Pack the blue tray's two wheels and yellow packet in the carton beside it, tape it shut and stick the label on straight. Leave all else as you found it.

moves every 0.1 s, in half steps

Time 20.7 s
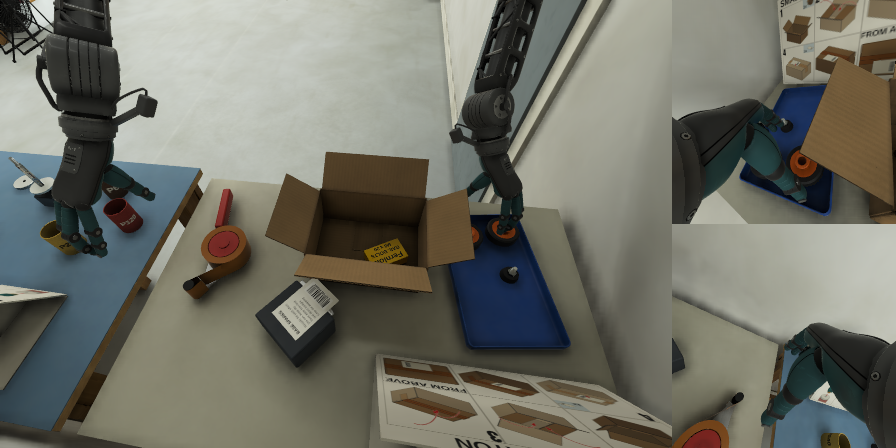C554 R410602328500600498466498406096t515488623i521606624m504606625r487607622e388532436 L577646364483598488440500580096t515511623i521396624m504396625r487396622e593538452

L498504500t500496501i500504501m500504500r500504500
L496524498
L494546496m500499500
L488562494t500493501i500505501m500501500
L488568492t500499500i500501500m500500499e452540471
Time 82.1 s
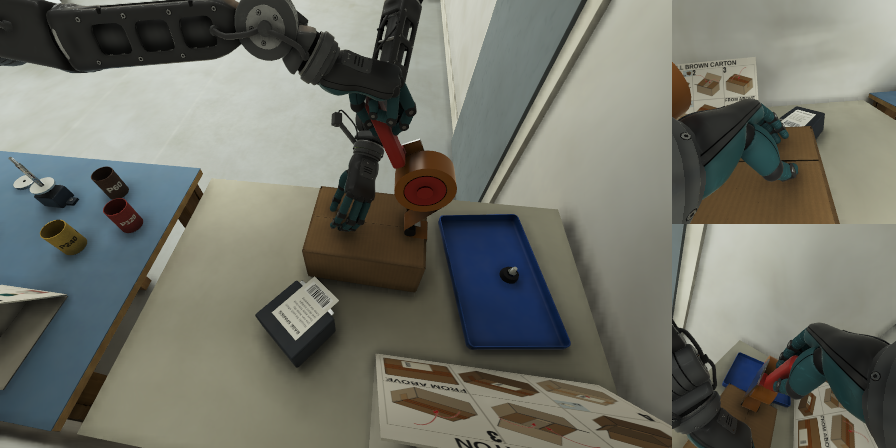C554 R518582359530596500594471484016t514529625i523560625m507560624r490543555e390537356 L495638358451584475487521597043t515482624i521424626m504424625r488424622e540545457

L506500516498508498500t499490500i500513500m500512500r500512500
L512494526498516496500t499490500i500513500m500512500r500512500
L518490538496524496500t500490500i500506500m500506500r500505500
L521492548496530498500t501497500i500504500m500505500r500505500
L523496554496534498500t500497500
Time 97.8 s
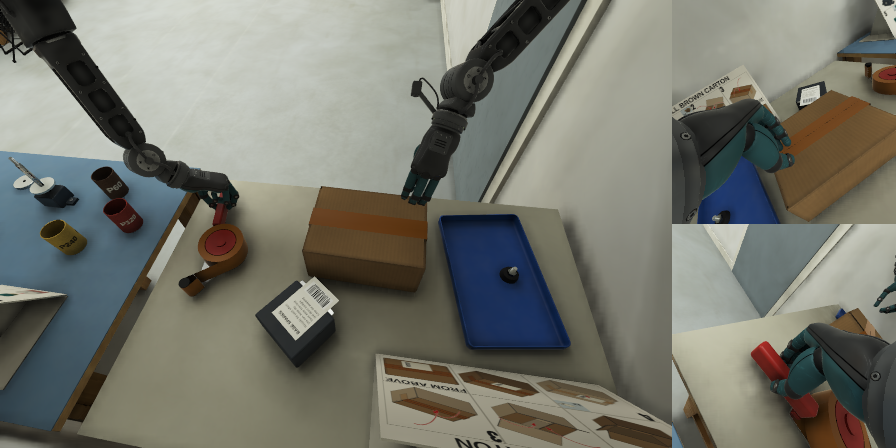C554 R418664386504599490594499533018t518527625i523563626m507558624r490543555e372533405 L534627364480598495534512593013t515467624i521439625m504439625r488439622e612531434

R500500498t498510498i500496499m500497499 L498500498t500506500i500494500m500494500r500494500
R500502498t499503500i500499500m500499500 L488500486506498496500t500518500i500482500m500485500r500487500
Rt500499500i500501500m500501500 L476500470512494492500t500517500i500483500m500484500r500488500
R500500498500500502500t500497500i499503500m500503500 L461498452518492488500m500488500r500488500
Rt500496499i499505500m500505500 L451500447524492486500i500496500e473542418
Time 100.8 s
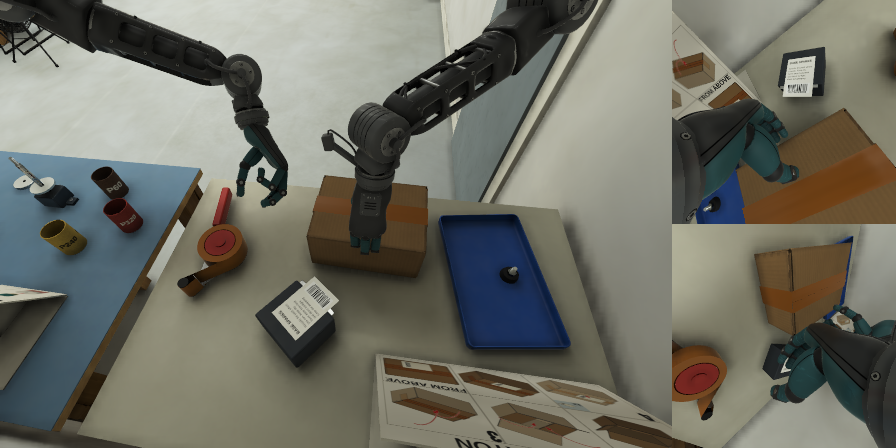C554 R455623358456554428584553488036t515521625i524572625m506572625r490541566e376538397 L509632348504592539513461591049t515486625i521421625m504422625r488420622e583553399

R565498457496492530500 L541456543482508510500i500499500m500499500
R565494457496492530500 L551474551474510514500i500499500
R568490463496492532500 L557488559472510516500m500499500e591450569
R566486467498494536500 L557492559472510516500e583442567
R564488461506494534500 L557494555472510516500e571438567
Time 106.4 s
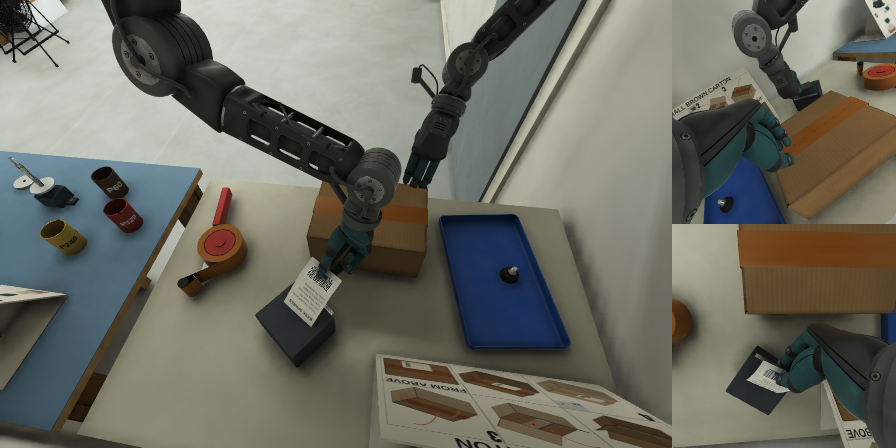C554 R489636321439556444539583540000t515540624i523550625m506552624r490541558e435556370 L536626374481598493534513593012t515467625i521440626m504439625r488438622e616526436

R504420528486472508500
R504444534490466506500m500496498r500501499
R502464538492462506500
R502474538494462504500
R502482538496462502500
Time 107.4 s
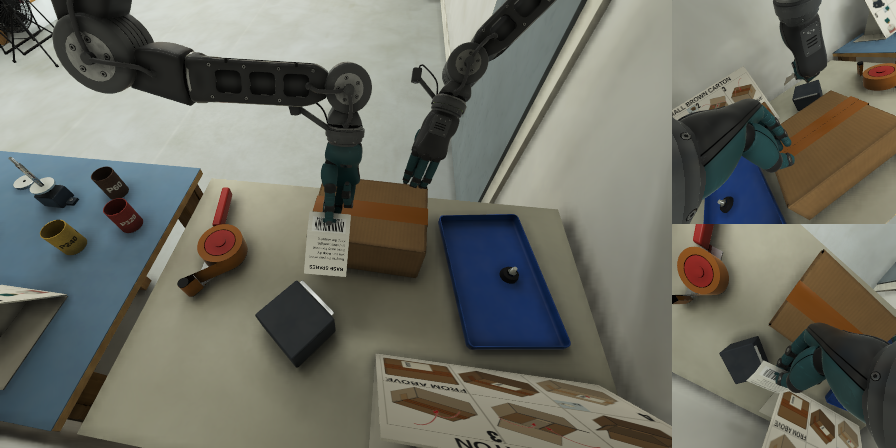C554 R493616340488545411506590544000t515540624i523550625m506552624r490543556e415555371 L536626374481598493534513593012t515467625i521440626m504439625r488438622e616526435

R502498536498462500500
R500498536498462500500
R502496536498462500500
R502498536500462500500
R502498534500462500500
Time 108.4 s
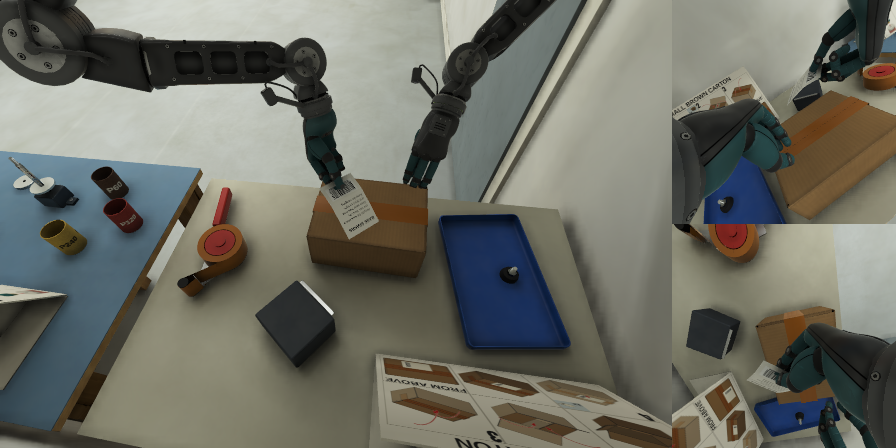C554 R497615359550543424476590535000t515540624i523550625m506552624r490543556e400548366 L536626374481598493534513593012t515467625i521440626m504439625r488438622e616526436

R504500532500462500500
R502502532500462500500
R504502534500460500500t501509497i499496499m500495498r500501499
R506502532500460500500
R506504530500462500500
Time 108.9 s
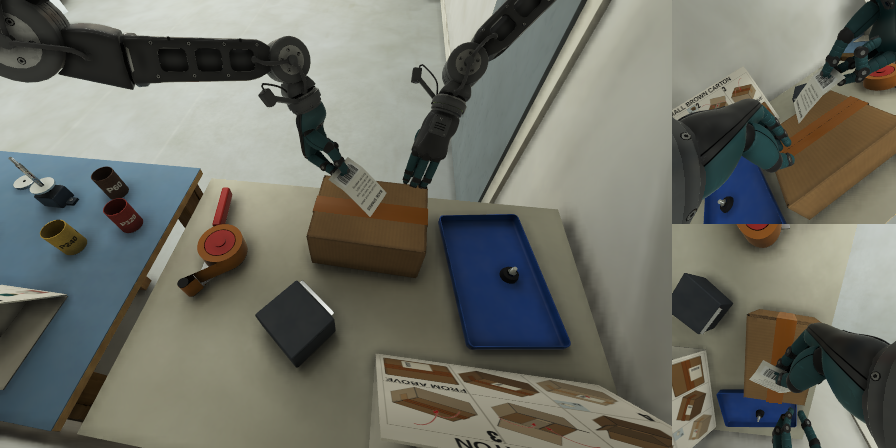C554 R499615368573543447465590525000t515539624i524550626m506551624r490543556e396545362 L536626374481598493534513593012t515467625i521440626m504439625r488438622e616526436

R506506530502462500500
R506508528502462500500
R508510526500464500500
R508512522500472500500
R508512514500480500500
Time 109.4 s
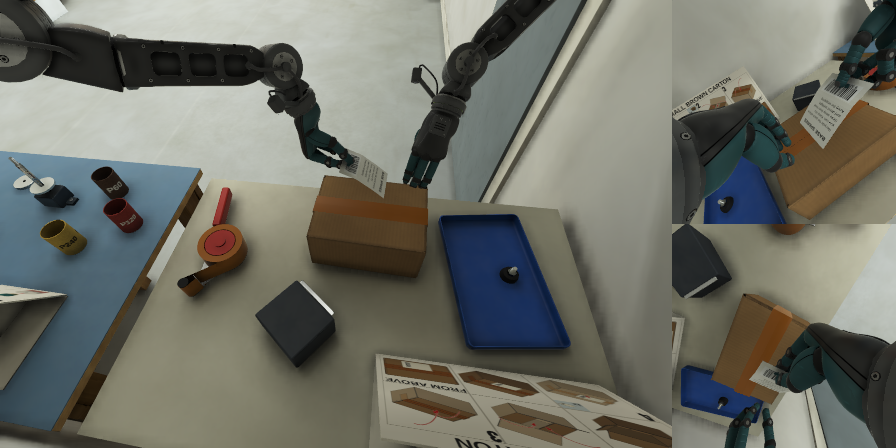C554 R501618377586543472459590513000t515539624i523550626m507551624r490544555e397542356 L536626374481598493534513593012t515467625i521440626m504439625r488438622e616526436

R504508508500488500500
R502502502
hold
hold
R514506498500504500500 L492504500
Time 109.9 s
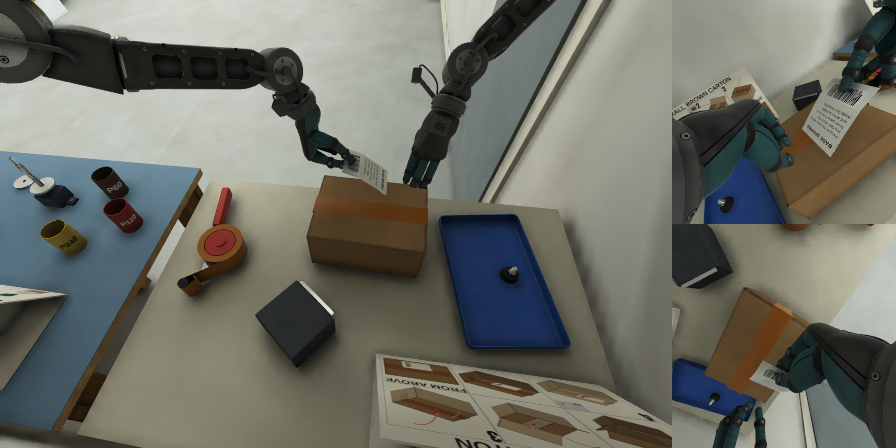C554 R502619378587543477458590510000t515539624i523550626m507551624r490544555e398542355 L536626374481598493534513593012t515467625i521440626m504439625r488438622e616526436

R526514496500506498500t501508498i500497499 L482506500
R532520494500506498500t501507498m499497498 L476510500
R528522492500506500500i500498499 L472510500500500502500
R520530496 L472512500
R510536500502502500500t500506498i499499500r500500501 L474512500
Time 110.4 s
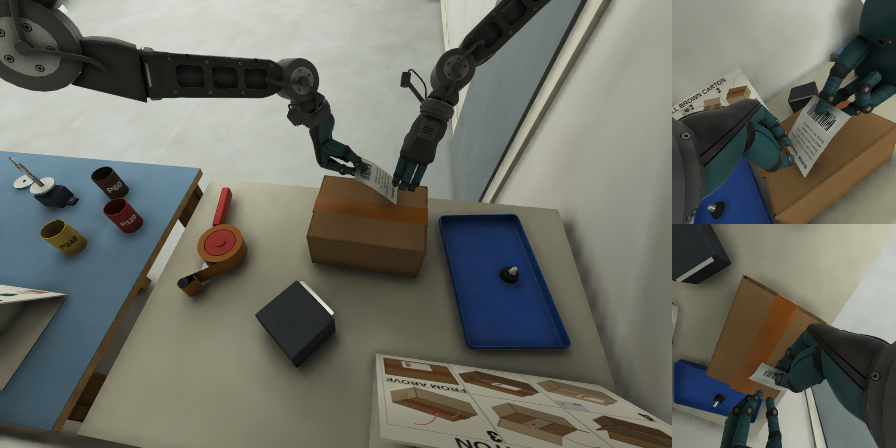C554 R508623376586542473460591512000t515539624i524549625m506551623r490544555e405546357 L531628374480598493534513593012t515467625i521440626m504439625r488438622e612531436

R500538500i500501500r500499501 L474514500
R492534500m500498499 L474516500
R488528502 L478520500
R488522502 L484524500
R492512502 L490526500
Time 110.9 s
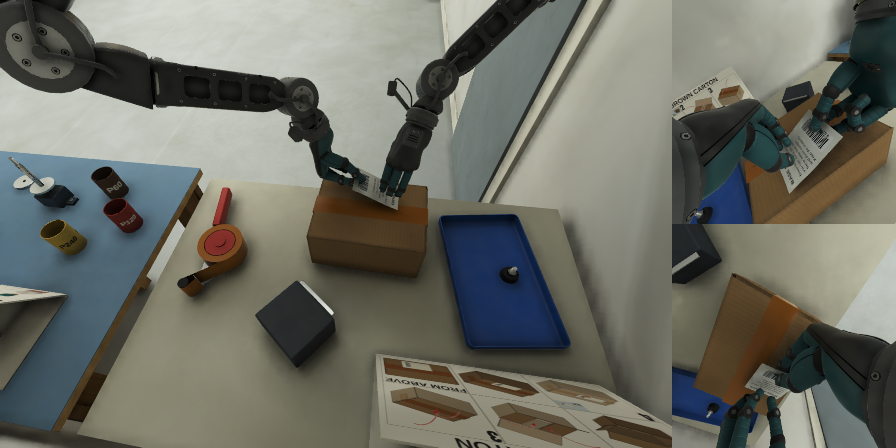C554 R507633376586542473460591513000t514538624i524548625m506552623r490543556e406547359 L524634374480598493534513593012t515467625i521440626m504439625r488438622e606537436

L496524502e488512496
Rr500500501 L500520502e492508496
L502514498
L500508500
hold
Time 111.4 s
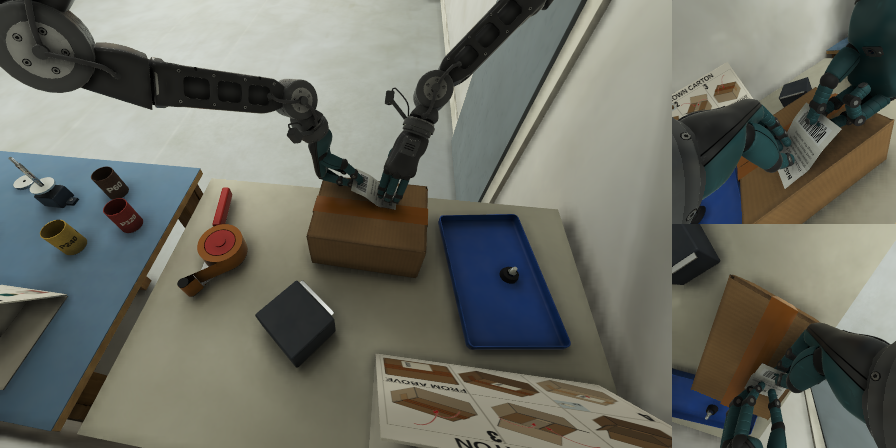C554 R507633377586543473460591513000t514538624i524548625m506552623r490543557e405547359 L523638375480598493534513593012t515467625i521440626m504439625r488438622e604539436

hold
hold
L500502500
L500504500
L500506500
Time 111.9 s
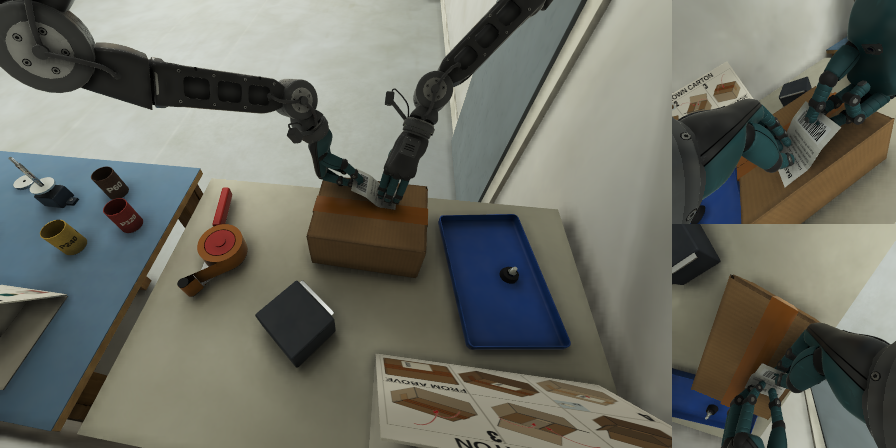C554 R507633377586542473460591513000t514538624i524548625m506552623r490543557e405547359 L524639375480598493534513593012t515467625i521440626m504439625r488438622e604539436

L500508500
L500508500
hold
hold
Rt501504499m500499499 Lm500500501
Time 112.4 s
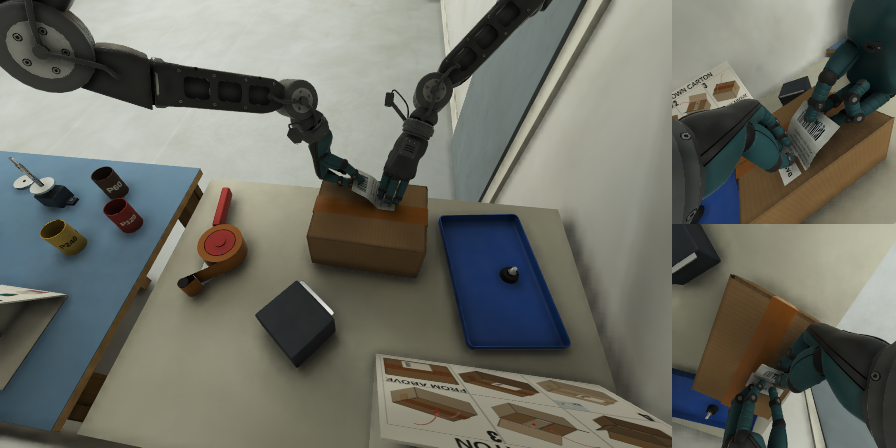C554 R507633377586542473460591513000t514538624i524548625m506552623r490543557e405547359 L523639375480598493534513593012t515466624i521440626m504439625r488438622e603539436

Rt500501500i500501500m500499500 L500508500
Rt500498500i500502501m500502500 Lt500502500
Rt500496500i501505501m500505500
Rt500490500i501515501m500512501r500499502 L500506500
Ri501519500r500499505
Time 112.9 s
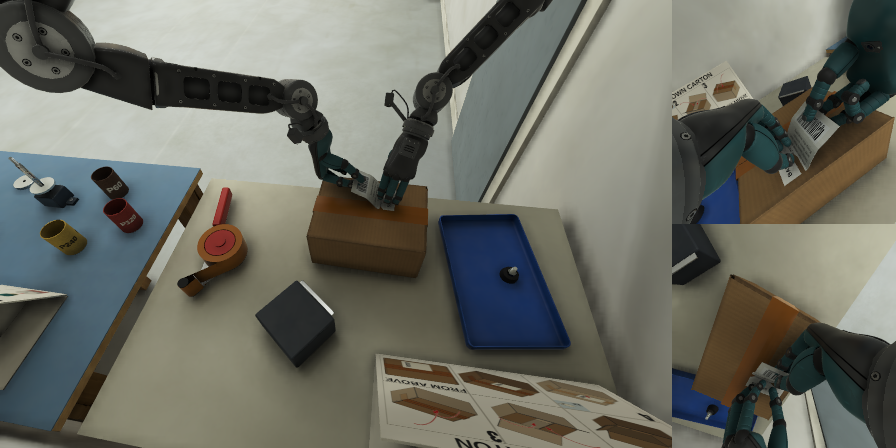C554 R507633376586542473460591513003t514535625i524550626m506555623r490543557e405547359 L523639375480598493534513593012t515467624i521440626m504439626r488438622e603539436

Rt501495499i499517496m500507501r500498506
R500500500i499515497m500503501r500499505
Rt501500500i500505500m500502501r500499504 L500508500
Ri500497502
R496500500i500493501 Lm499500500
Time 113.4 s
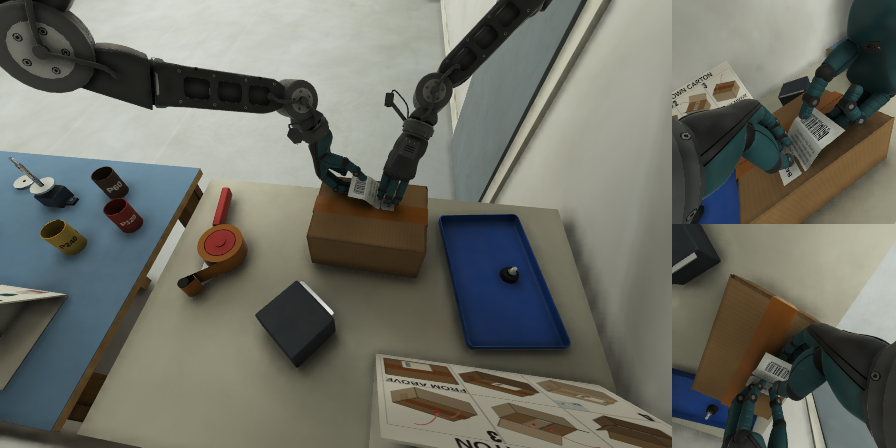C554 R507633377586542473460591513026t515528624i524572624m506565625r490540565e405547359 L523639375480598493534513593012t515467624i521440626m504439626r488438622e603539436

R490500502i500495501m500501500 L500506500
R482500504 Lt499502501
R478498504
R476498504m500498499 Lm500500499
Rm500498499 L500506500m501500500
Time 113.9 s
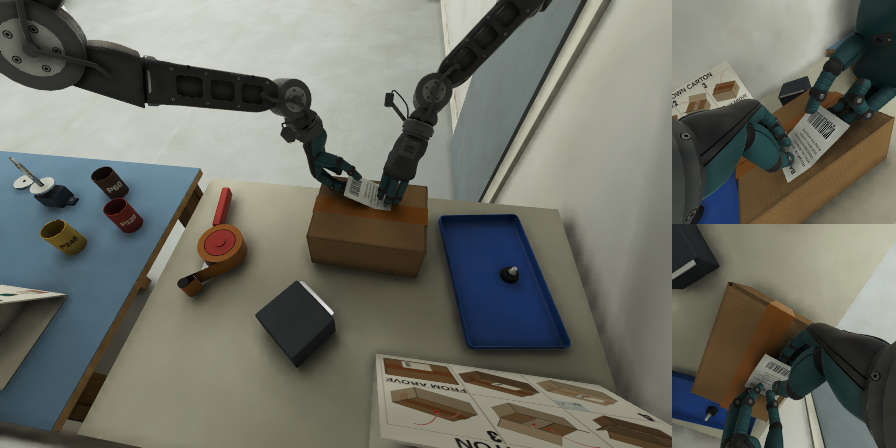C554 R503633377586542473460591513024t515528625i524566626m506567626r490540566e402546359 L523639375480598493534513593010t516465624i521440626m503439625r488438622e603539436

Rm500498499 Lt498505501
Rm500498499 L502508502
Rm500498499
Rm500498499 Lt498506502
Lt498507502
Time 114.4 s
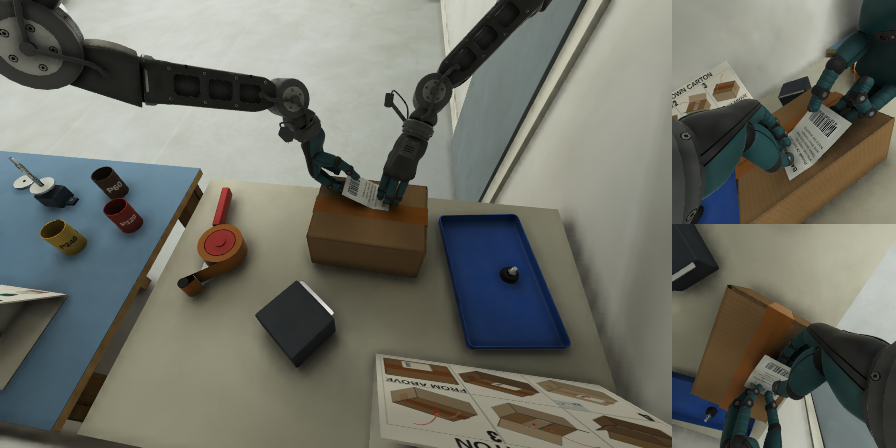C554 R503633377586542473460591513023t515528625i524566626m506565625r490540566e402546360 L523639374480598493534513593010t515465624i521440626m504439625r488438622e603539437

R500500500
R508502500 Lt498508502
R514504498m500501501
R516508498 Lt498509502
R514512498 L502508502
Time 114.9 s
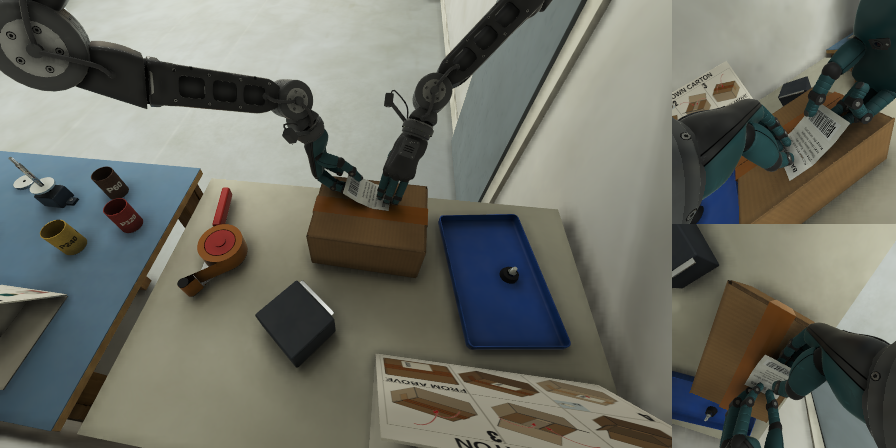C554 R505634377586542473460591513023t515528625i524566626m506565626r490540566e404547359 L523639374480598493534513593011t515465624i521440626m504439626r488438622e603539436

R504510500 Lt498509501
R496508500m500503500 L504508502t499509501
R490506500 Lt499509501
R486504502m500506501
R480502504m500507501 Lt498510502
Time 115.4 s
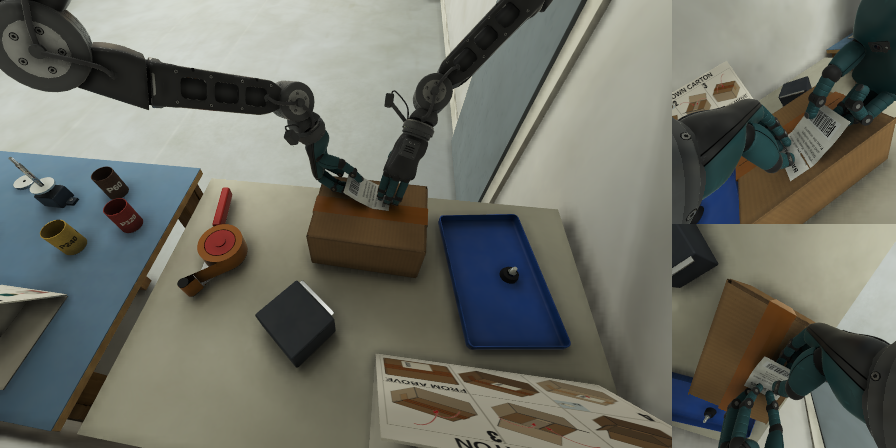C554 R505634377586543473459590514021t515528625i524566626m506561624r490540566e404547359 L523639374480598493534513593012t516466624i521440626m504439626r488438622e603539436

R478500504m500508501 Lt497510502
R484500504m500508501
hold
Rm501506501
Lt497510502
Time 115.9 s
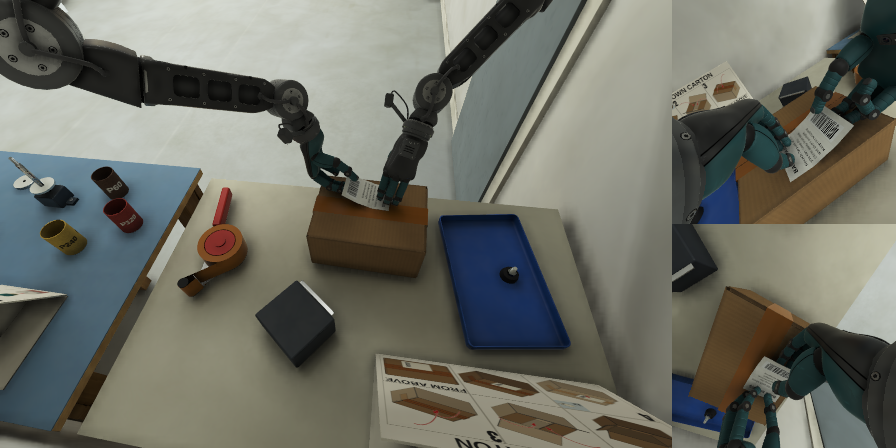C554 R502634377586543473460590513023t515528625i524566626m506565625r490540566e402546360 L523639374480598493534514593012t516467624i521440626m504439626r488438622e603539436

R498504502
R506502500 L502510504
R514500498498500500500
R520492498 L504508504
R518488498
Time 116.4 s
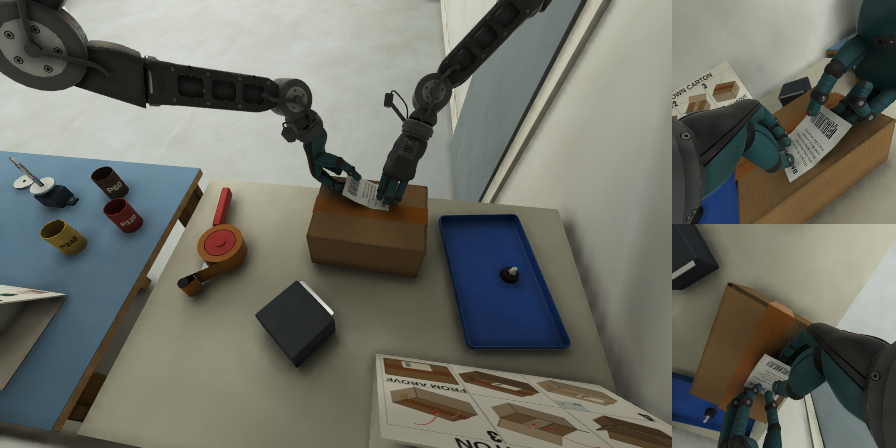C554 R504633377586543473459590513025t515528625i524566626m507570626r490540566e404547359 L523639374480598493534513593012t515467624i521440626m504439626r488438622e603539436

R506490500m500498500
R494496502m499496500
R488500502
R486500504m500497500 Lt497510501
R486504504
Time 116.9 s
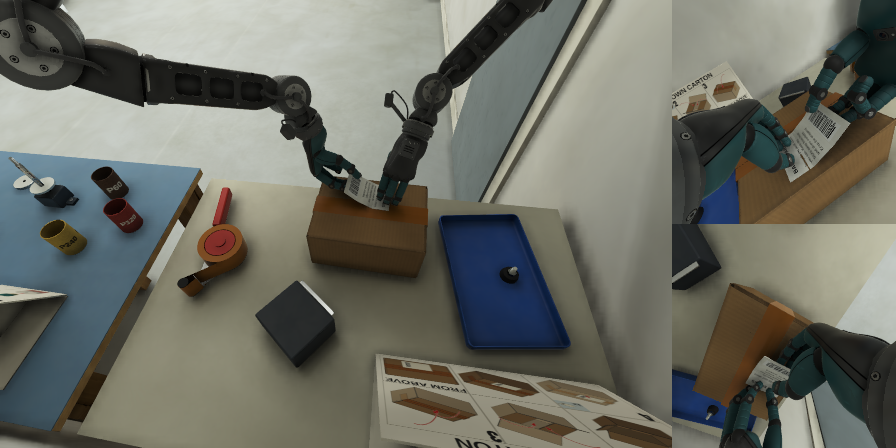C554 R503631377586542473459591513023t515528625i524566626m506566626r490540566e402546359 L523639374480598493534514593013t515467624i521440626m504439626r488438622e603539436

R486508504
R490506502
Lt496510502
hold
L504510504t497509502
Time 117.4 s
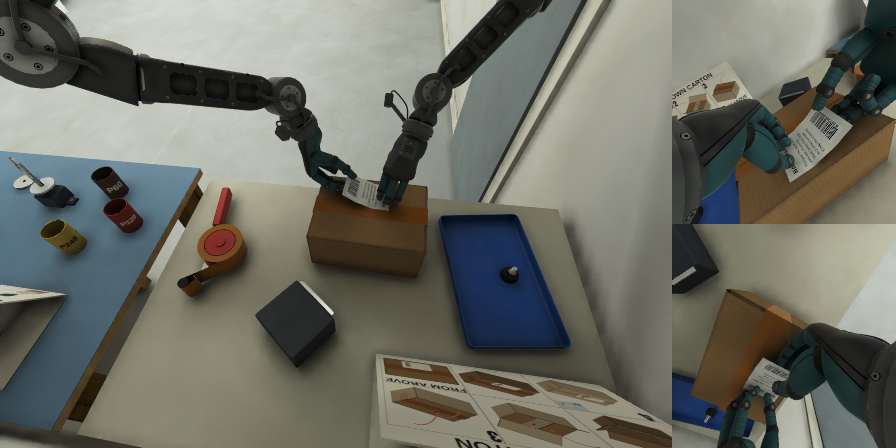C554 R501632378586542473460591513023t515528625i524566626m507565626r490540566e401546360 L523639374480598493534514593014t515468624i521440626m504439626r488438622e603539436

L504510504
R496498502
R472490506 L504508504
R446478511
R426462513
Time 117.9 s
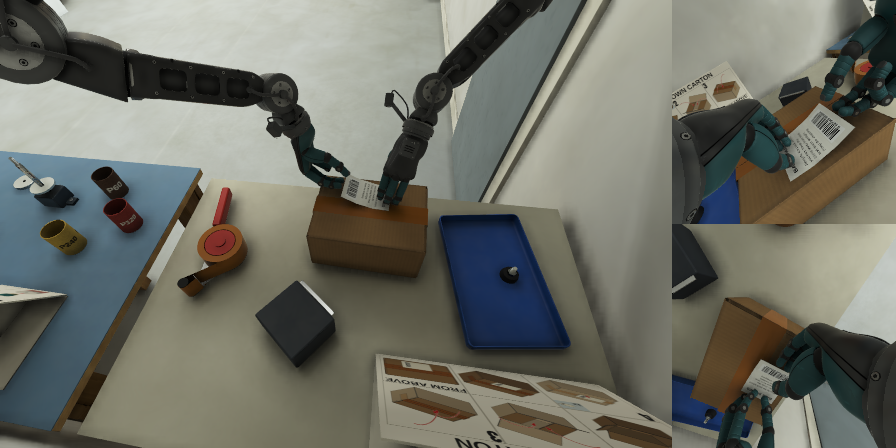C554 R496630379586543473459590513023t515528625i524566626m507565626r490540566e396543360 L523639374480598493534513593013t515468625i521440626m504439626r488438622e603539436

R422450513502500498500
R430450513
R446460511 Lt498508502
R472478508 Lt498508501
hold
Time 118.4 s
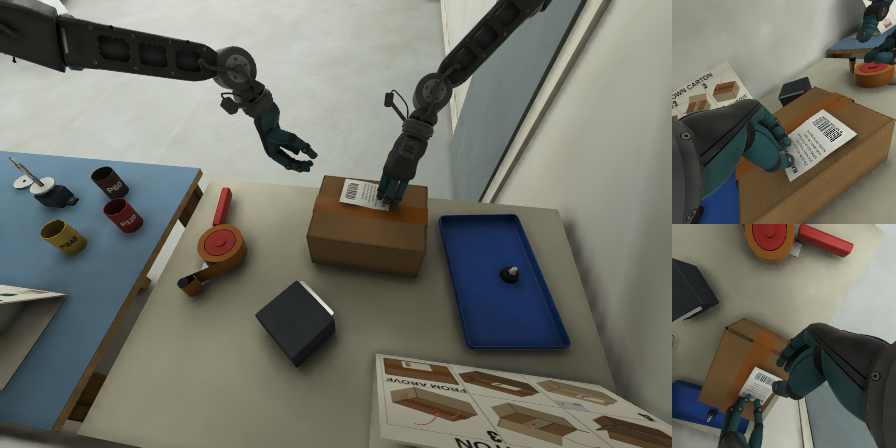C554 R480619381587542473460591514023t515528625i524566626m507565626r490540566e380533362 L523639374480598493534513593013t514468625i521440626m504439626r488438622e603539436

hold
R500500500 Lt498508501
L500506502
L490506504502500496500
L478506504504500492500
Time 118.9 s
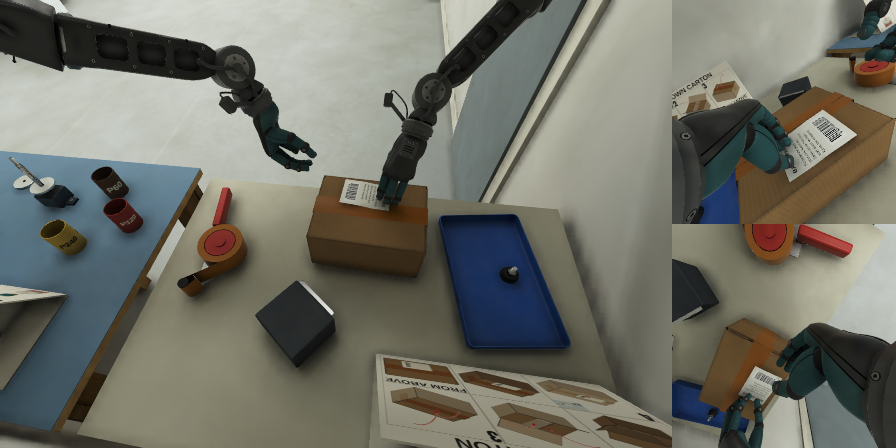C554 R480619381587542473460591514023t515528625i524566626m507565626r490540566e380533362 L523639374481598494534513593014t513468624i521440626m504439626r488438622e603540436

L470504506504502492500t500507502
L462506508504502494500t503506502
L464506508t505504502
L464506508t506502501
L464506510t507500501
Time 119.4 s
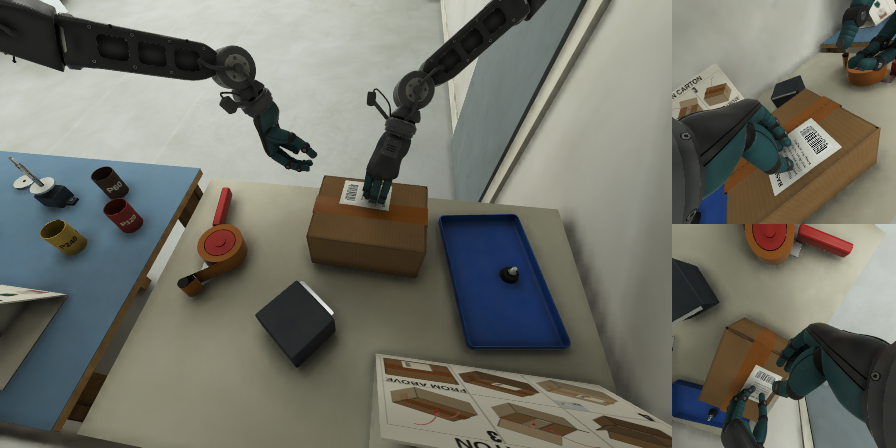C554 R480619381587542473460591513023t515528625i524566626m507565626r490540566e380533362 L515639375486599496536508593018t511473625i521440626m504439626r488438622e599543434

L462506510t507499500
L462506508t507498500
L464504506
R500500500 L468504506500498500500t504498500
L472504506
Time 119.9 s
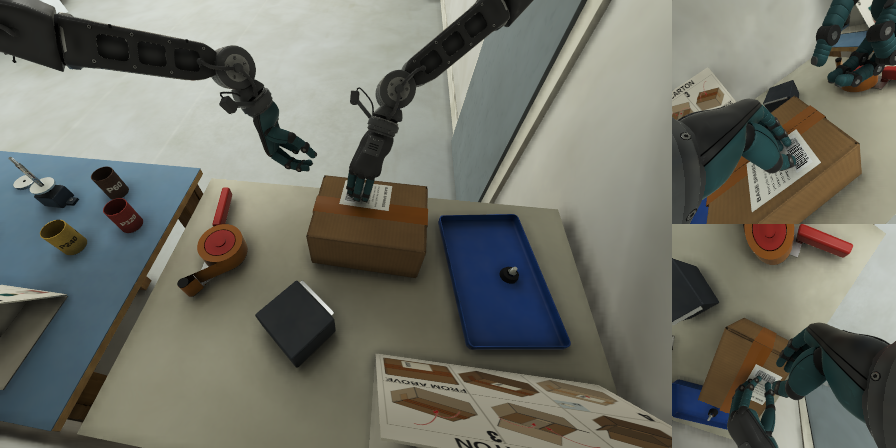C554 R480619381587542473460591514023t515528625i524566626m507565626r490540566e380533362 L506639377486599496535508593015t516469625i521440626m504439626r488438622e593547435

L482504504t502498500
Lt502499499
hold
Lt501500499
L498502498
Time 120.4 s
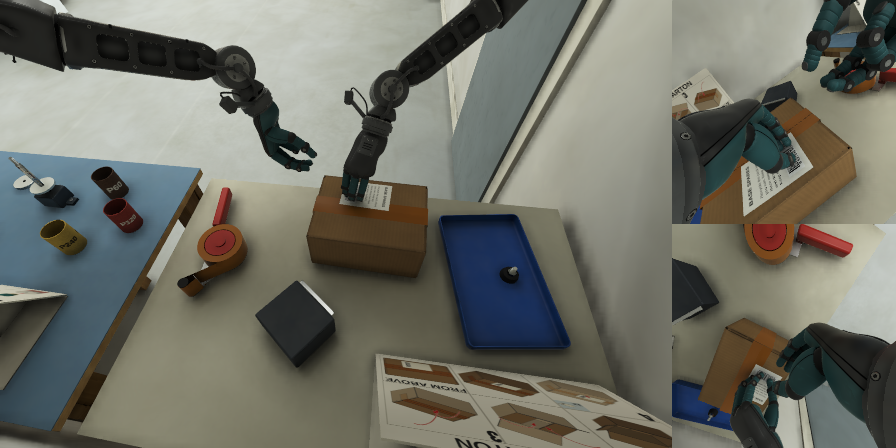C554 R480619381587542473460591514023t515528625i524566626m507565626r490540566e380533362 L504639378486599497535508593013t517467624i521440626m504439626r488438622e591548435

Lt499500500
L498504500
L500506500
hold
Lt499500501
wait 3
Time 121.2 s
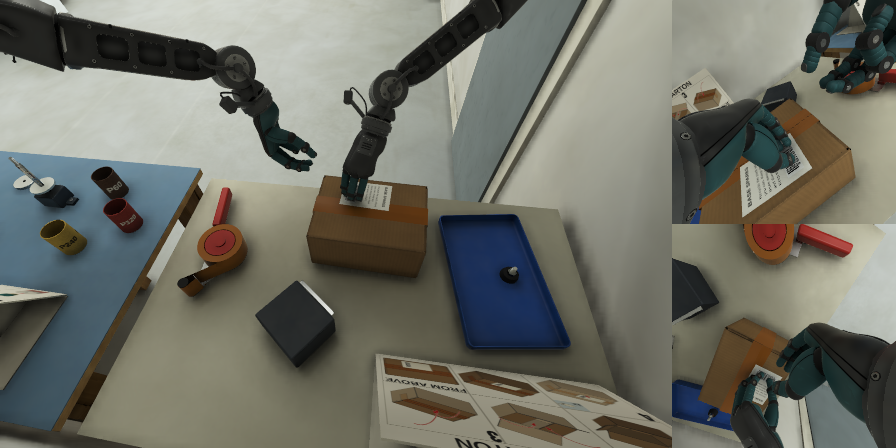C554 R480619381587542473460591514023t515528625i524566626m507565626r490540566e380533362 L504639378486599497535508593012t516467624i521440626m504439626r488438622e591548435

R490494502500500504500t500495500i500505500m500506500 L502484498t499506501i500494500m500495500r500495500
R480486506502500510500t500483500i500517500m500518500 L506462498t499520500i500482500m500485500r500483500
R470480508504500514500t500483500i500518500m500518500 L528444502492502496500t499524500i500477500m500479500r500483500
R466478508504500516500m500512499 L558442503486502492500t500517499m500483500r500488500
R462476510506500518500 L584452505480500490500r500491499e562446521
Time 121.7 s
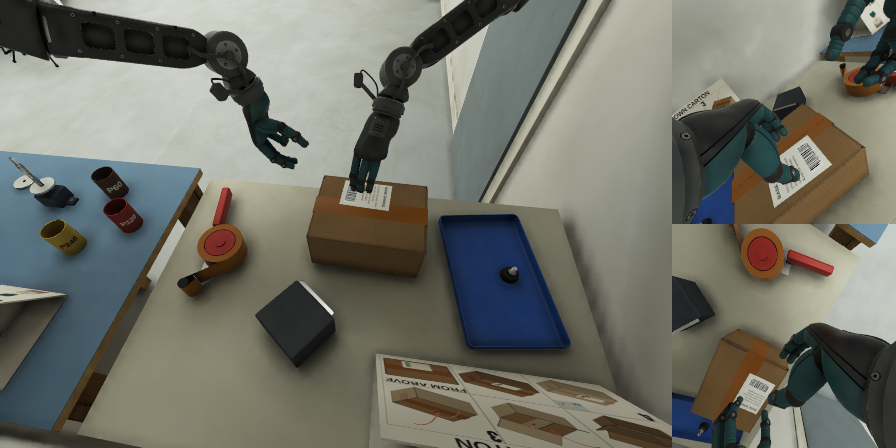C554 R473615383582552474451586516058t515511625i524584626m507584625r490540566e377529361 L512628378490599490536513592057t515490625i521417626m504418626r488421622e598542438

R460472511506500518500 L596462505478500488500m500496500
R458470511506500520500t500499500 L600470505476502486500
R458472513506500520500 L602474505476502486500
R462476510506500518500 L602478505476502486500
R466480508504500516500 L604480505476500486500e550442493
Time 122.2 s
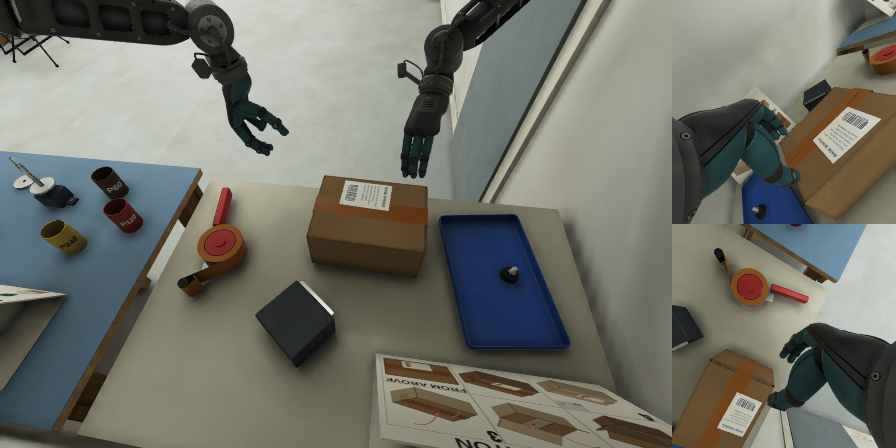C554 R462609386571566478437575521060t515509625i524585626m507584625r490540566e372523361 L540620378501595469540528587060t515491624i521415626m504416626r487415621e614526442

R474482506504500512500 L602482507476500486500e546444485
R482488504502500508500 L604480505474502486500
R490494502 L602480505474502484500
R496498502500500502500 L604482505476500484500
L600484505476500486500
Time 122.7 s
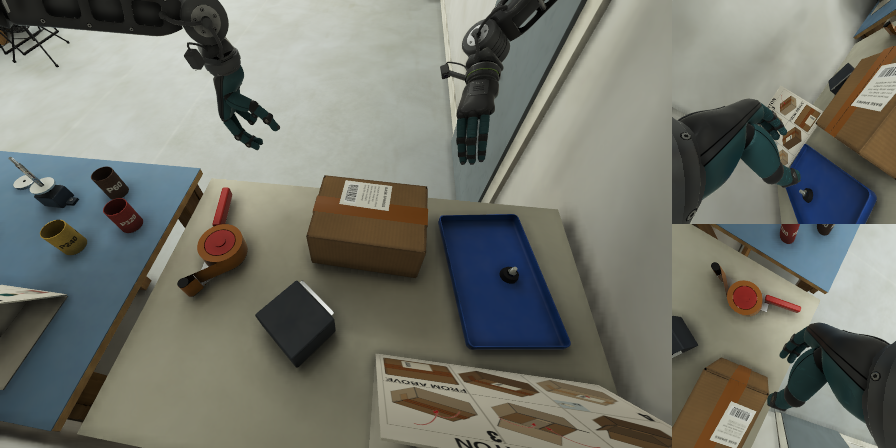C554 R458607387568571479433571521060t515509625i524585626m507584625r490540566e370520362 L568615379513585448545541579060t515491624i521415626m504416626r488415621e624512438

L596484503478500488500
L578486505482500490500
L558490501486500492500
L530496502492500494500
hold
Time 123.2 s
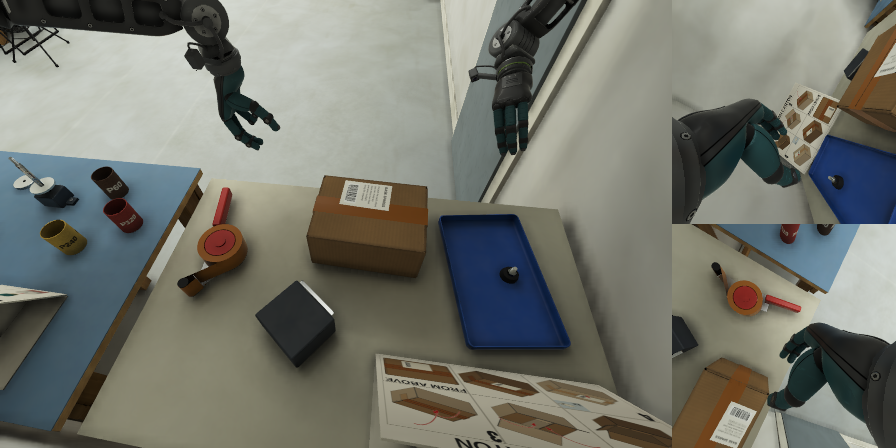C554 R458607387568570479433571521060t515509625i524585626m507584625r490540566e370521361 L583612380518576438549548573060t515491624i521415626m504416626r488415621e628506436

L500500500
hold
hold
hold
hold
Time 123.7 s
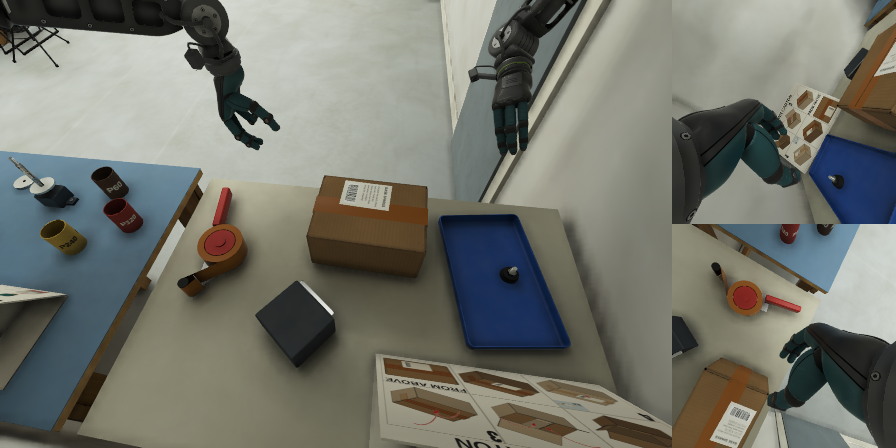C554 R458607387568571479433571521060t515509625i524585626m507584625r490540566e370521361 L583612380518576438549548573060t515491624i521415626m504416626r488415621e628506436

hold
hold
hold
hold
hold
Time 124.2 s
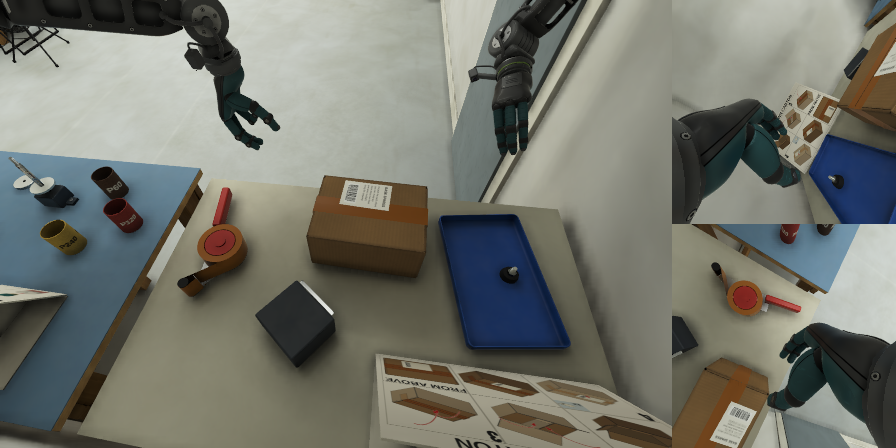C554 R458607387568571479433571521060t515509625i524585626m507584625r490540566e370521361 L583612380518576438549548573060t515491624i521415626m504416626r488415621e628506436

done
